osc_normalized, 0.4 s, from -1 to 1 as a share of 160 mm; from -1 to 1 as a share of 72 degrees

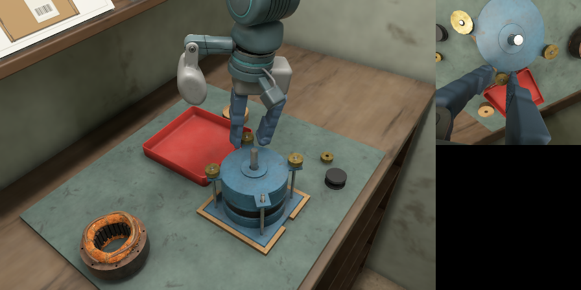R 537 -297 120, 13 5 -99, 92 38 14, 31. Camera 412 180 545, 25 -71 -66, -96 -28 -6

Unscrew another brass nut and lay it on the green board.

[0.001, -0.002, -0.002, 0.000, 0.000, 0.000, 1.00]
